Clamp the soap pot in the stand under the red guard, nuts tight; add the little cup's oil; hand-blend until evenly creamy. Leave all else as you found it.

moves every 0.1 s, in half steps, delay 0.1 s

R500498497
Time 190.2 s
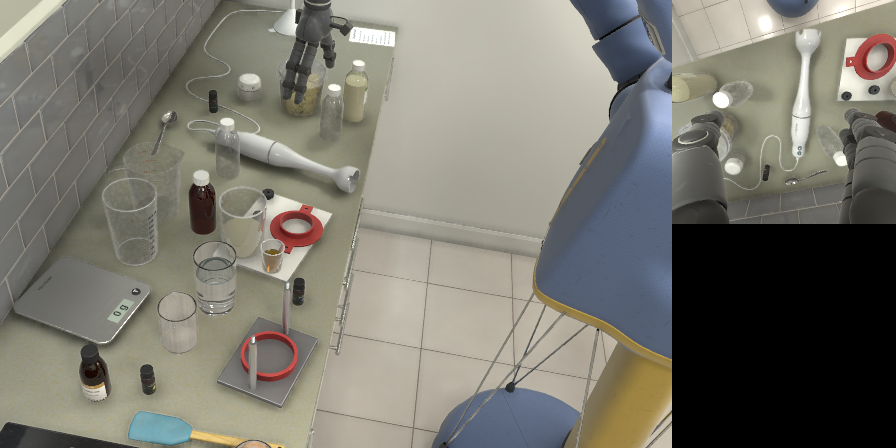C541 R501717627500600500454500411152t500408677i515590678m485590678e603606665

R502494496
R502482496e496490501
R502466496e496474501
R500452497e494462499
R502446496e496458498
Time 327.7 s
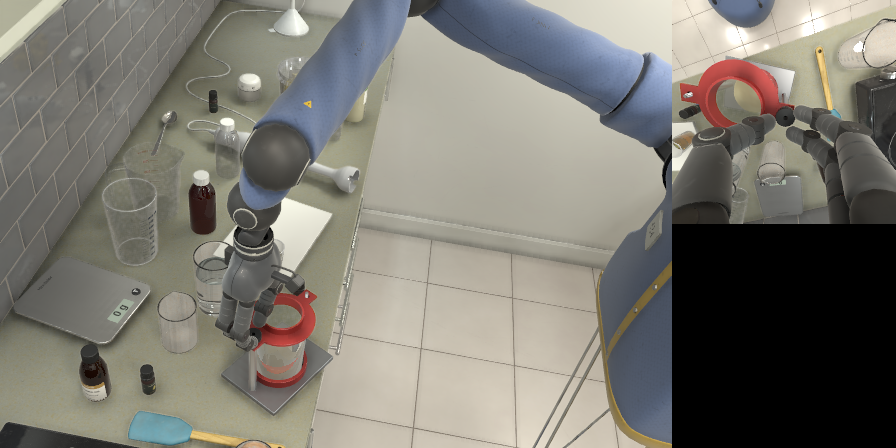C541 R482733448500600500458500409019t500477675i515522678m485514676e538616537

R499498498500400500500t500499501m500507501e507470484
R500498497500402500500
R500496497500406500500e504484489
R500496497500410500500
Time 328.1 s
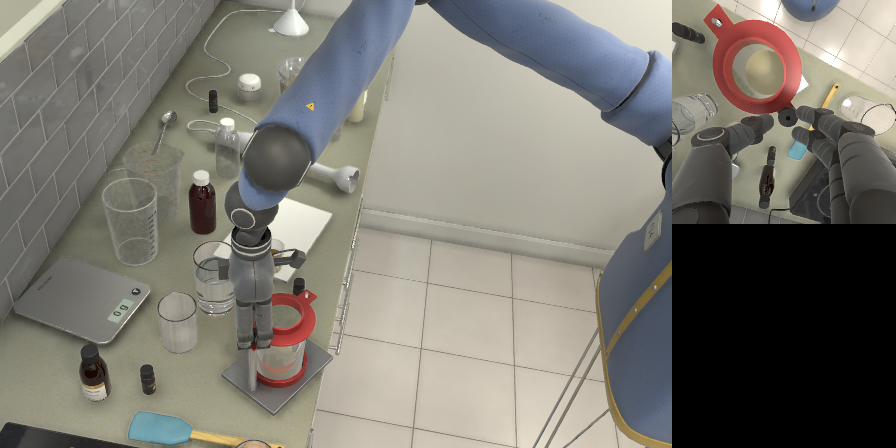C541 R481733448500600499529499404026t500475676i515525678m485522677e540609534

R502500499500406500500t500499500m500501501
R502500496500400500500m500502501
R501498494500396503500e509466472
R501496494500396503500
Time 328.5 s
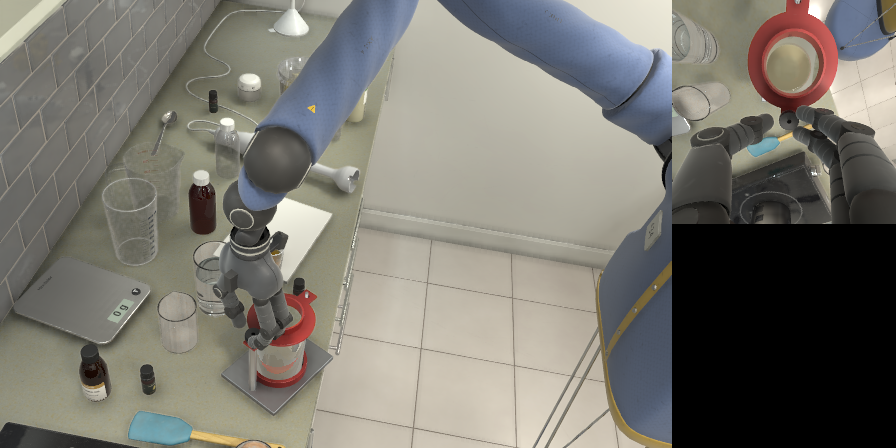C541 R481733448501600499584499445027t500475676i515525678m485523678e541604531

R503496497500426500500
R503498497500466500500
hold
hold
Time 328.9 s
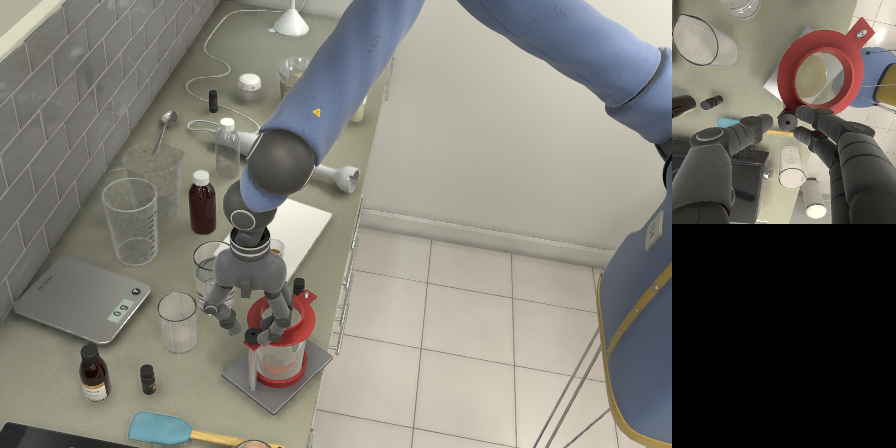C541 R481733448501600500600499495028t500474676i515525678m485524678e543598527

R502498499
hold
hold
R505496493
R508496491
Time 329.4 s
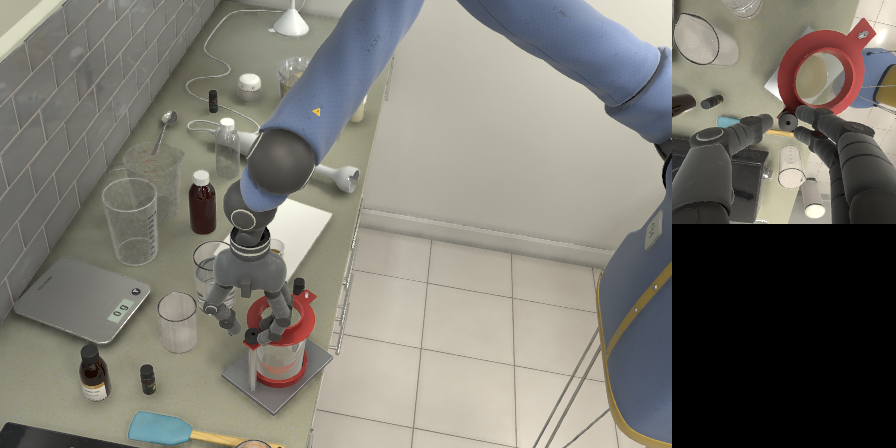C541 R481733448500600499600500495028t500474676i515525678m485525678e543598527

R508506491
R506514495
R503512497
Ri500501500
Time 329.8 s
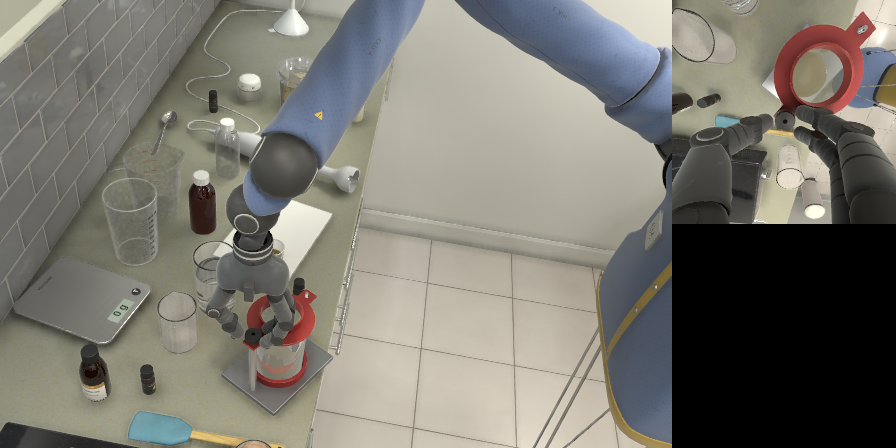C541 R482734447500600499600500495027t500474676i515524678m485525678e543599527

R502502499
R502500499t500504500i500496500m500495500
hold
Rm500495500
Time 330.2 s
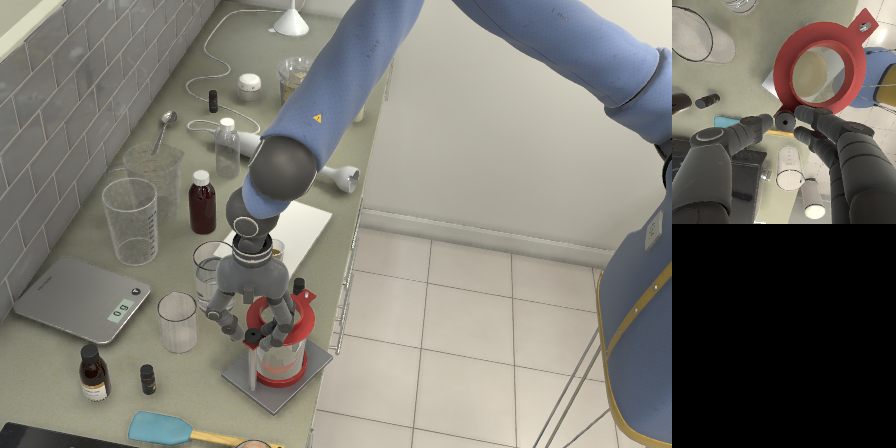C541 R482735447501600499600499495026t500475676i515523677m485524678e542600527

Rt500499500i500501500m500495500
Rm500495500
Rm500495500
Rt500505498i500496499m500496498
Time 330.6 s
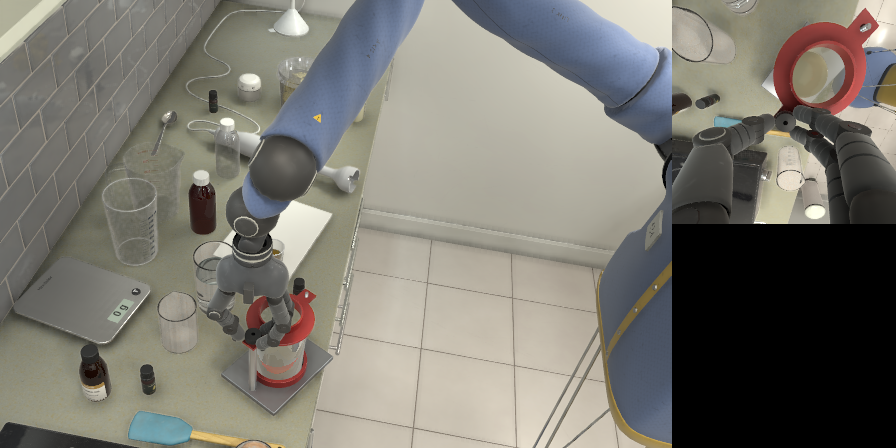C541 R482735447500600499600500495021t500476676i515521678m485518678e542600527

Rt500517494i500488496m500488495
Rt500522492i500484495m500484493
Ri500485495
R503500497i500485495m500484494
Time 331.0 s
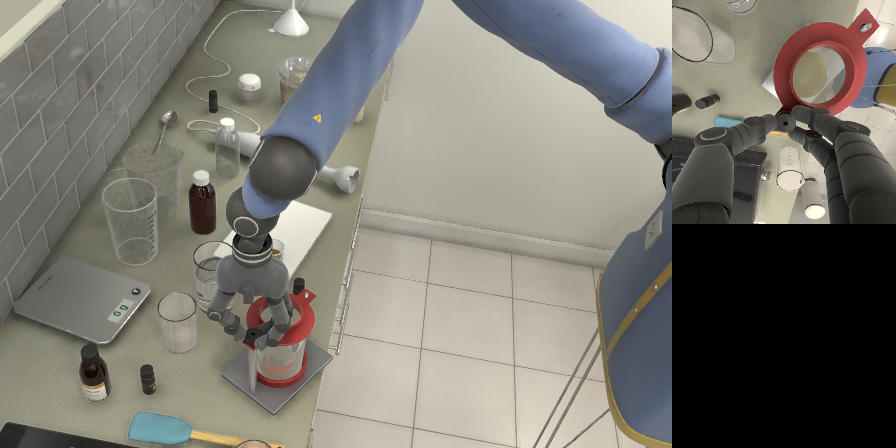C541 R482735447500600499600499495015t500480675i515519677m485517678e542600527

R503504497
R503506497500506500500
R503508497500514500500t500522491i500483494m500482493
R502508499500524500500t500524489i500481493m500479491e493514498
R502508499502530499500t500527487i500479492m500477490e493516498
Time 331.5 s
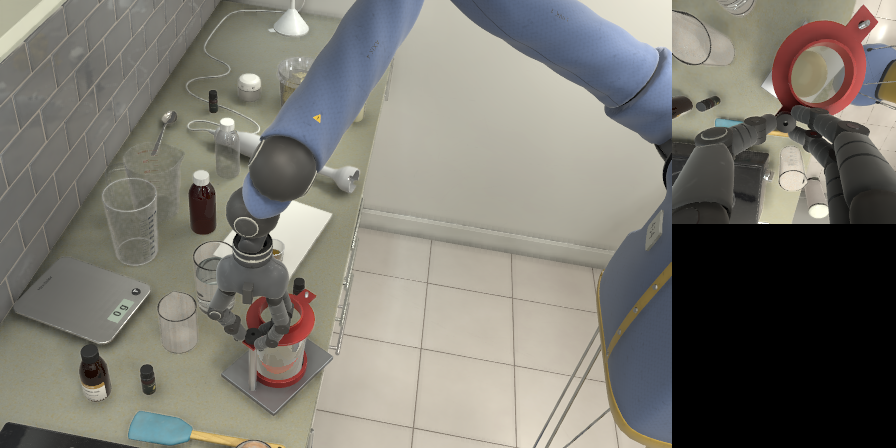C541 R482736447500600499600500491015t500480675i515518677m485517678e542601528

R503506497502532499500
R503506497500534500500
R503506497500534500500
R503506497500534500500
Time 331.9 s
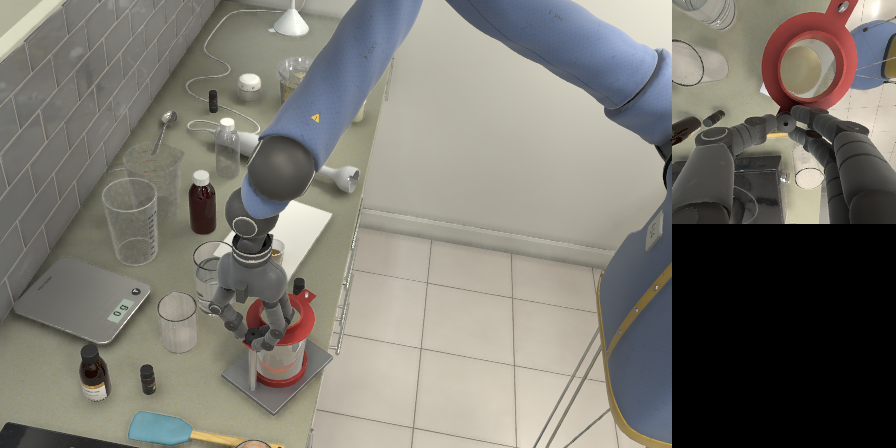C541 R482736447501600499595499468014t500480675i515518677m485517677e541603529

R503506497500534500500
R503506497501534502500
R503506497503534500500
R503506497502534499500
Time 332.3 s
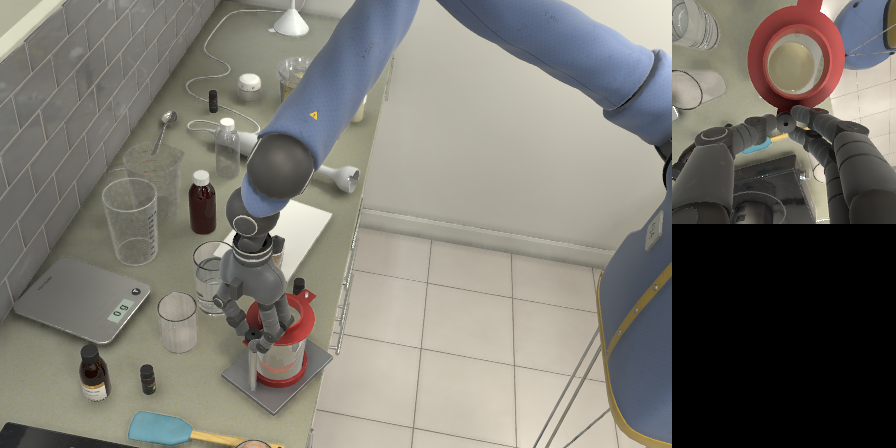C541 R482736448500600499584499446014t500480675i515518677m485517677e540606531

R502506496500534500500e493518503
R503506497500534500500
R503506497500534500500
R502506496500534500500
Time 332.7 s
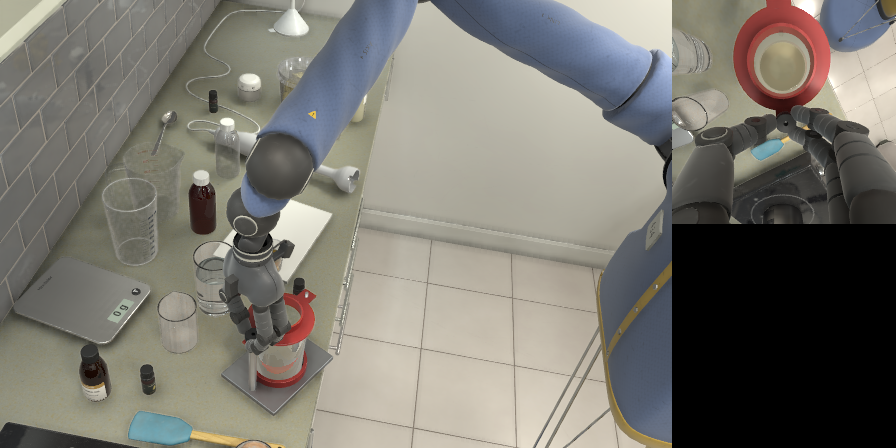C541 R482736448500600499569499427014t500480675i515518677m485517677e540608532

R502506496500534500500
R503506497500534500500
R503506495503534500500
R503506495503532500500e495514497
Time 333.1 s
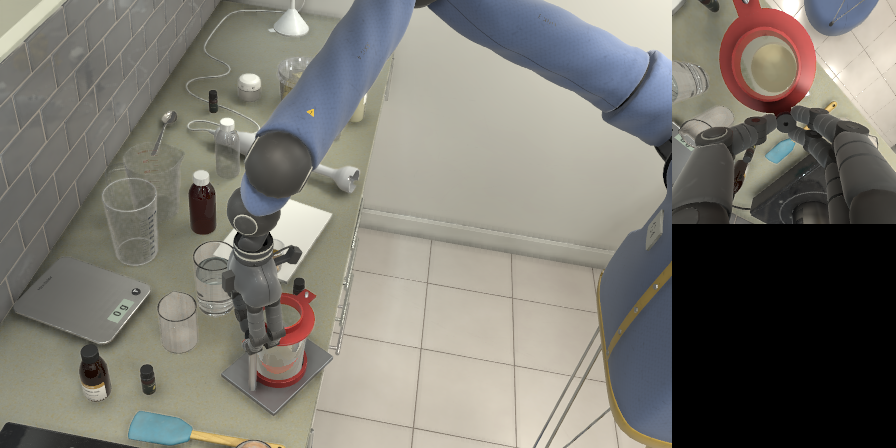C541 R482736448500600499549499413014t500480675i515518677m485517677e539612535

R502506496500526500500
R502506496500514500500
hold
hold
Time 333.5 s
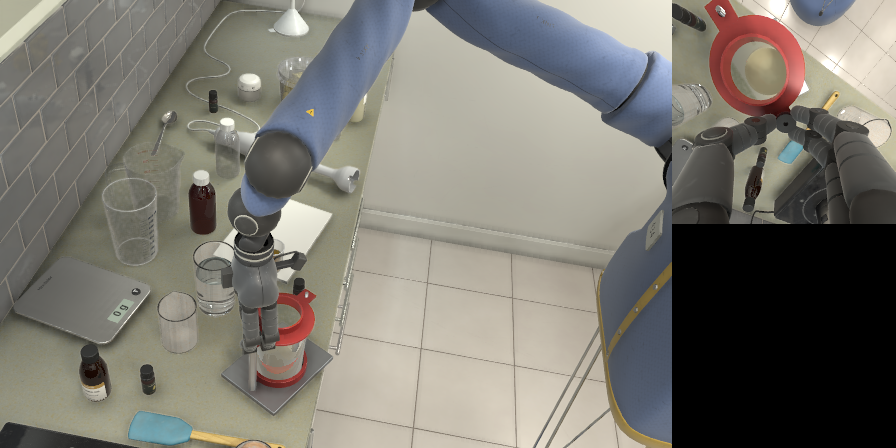C541 R482736448500600499533499406014t500480675i515518677m485516677e539613535

R502500496
R502496496t500520491i500484494m500483493
R502496496t500507497i500494498m500494498
Rt500499500i500501500m500501500
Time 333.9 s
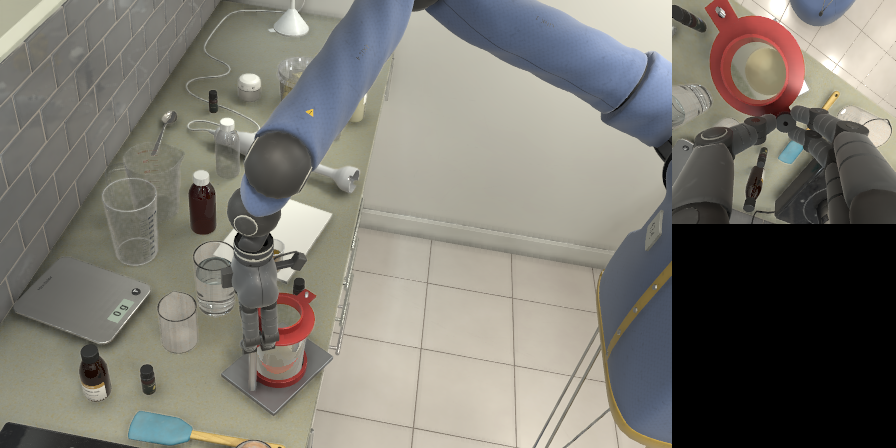C541 R482736448500600499533499406015t500480675i515518677m485516677e539613535

Rt500498500i500502500m500502500
Rt500498500i500503500m500503500
hold
Rm500502500
hold
R503498497500494500500
R502498496500458500500
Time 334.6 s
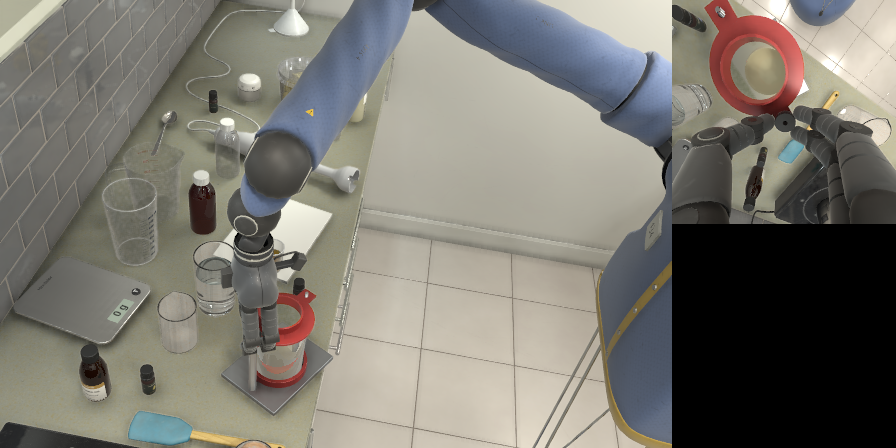C541 R482735448500600499533499406022t500476676i515521677m485520678e539613535

R500496497500420500500e506472479
R500496497500400500500
R502498496500398500500t500501500i500501500m500502500
R502498496500398500500e507466471
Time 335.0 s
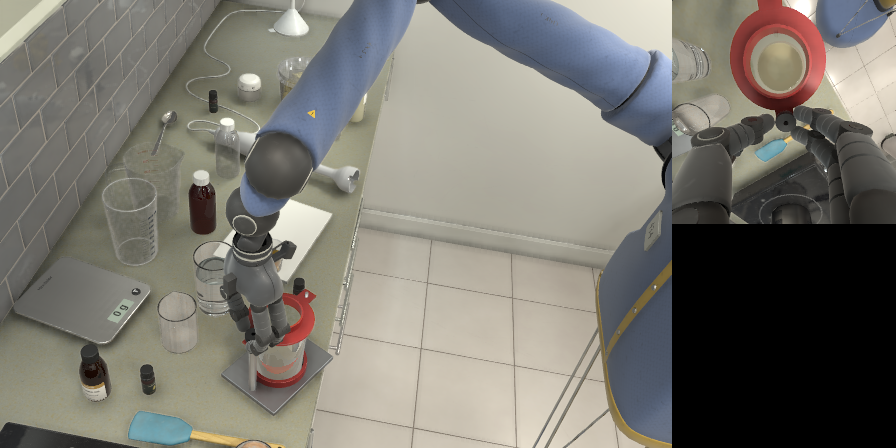C541 R482735447501600499573499431022t500476676i515522677m485521678e540607532

R502498496500398500500
R502496496501426502500m500502500
R502498496498466501500t500499500i500501500
hold
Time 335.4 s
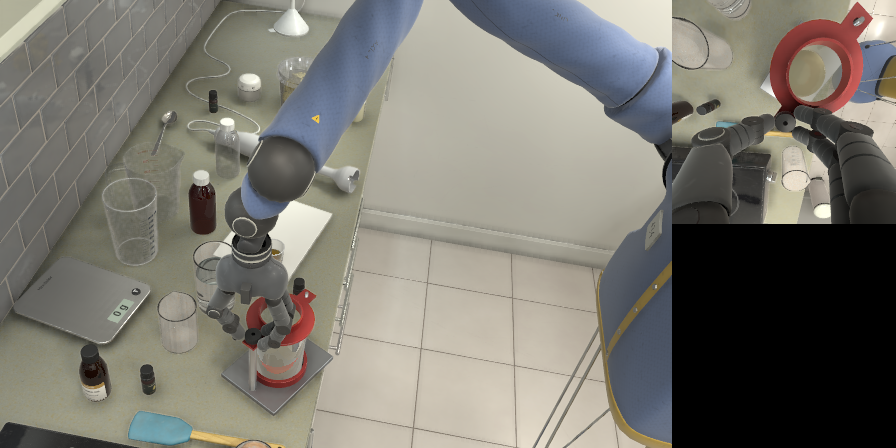C541 R482735447501600500600499492023t500477676i515522677m485522678e542600526

Rt500499501i500500501m500499500
Rt500503501i500497501m500496500
hold
Rt500504500i500495500m500496500
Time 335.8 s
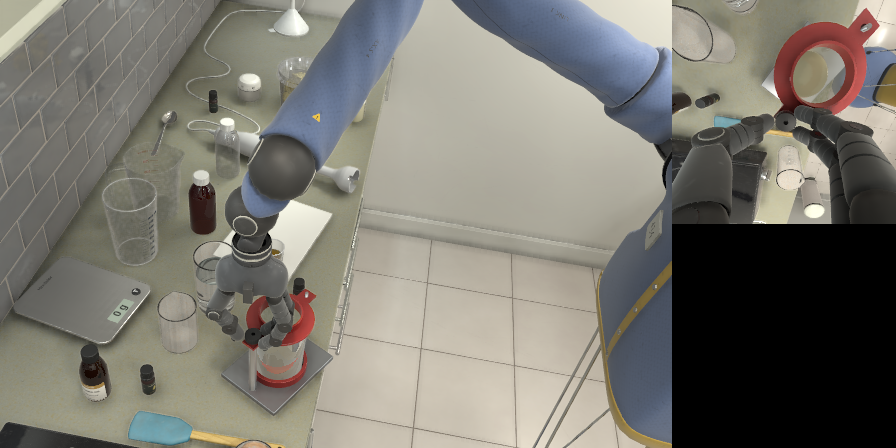C541 R482735447501600499600499495024t500476676i515522678m485522678e542600527

Rt500499500i500500499m500496500
Rm500496501
Rm500495500
Rt500509497i500493498m500495498
Rt500520492i500485495m500488494
